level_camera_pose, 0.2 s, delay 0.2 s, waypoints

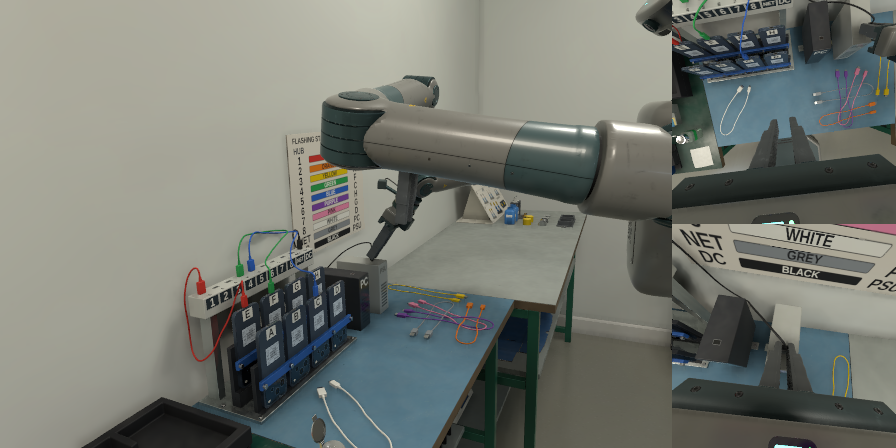R 88 392 1386, -49 83 28, 50 0 87, 10. L 136 217 1047, -12 99 7, 49 0 87, 21. Base. Camera 566, -1 21 98, 100 5 0
R522598596451583528550500587010 L534554512488599507549500587021 B500500500

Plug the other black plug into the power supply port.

R522601596451583527549500587001 L534555512488599507549500587021
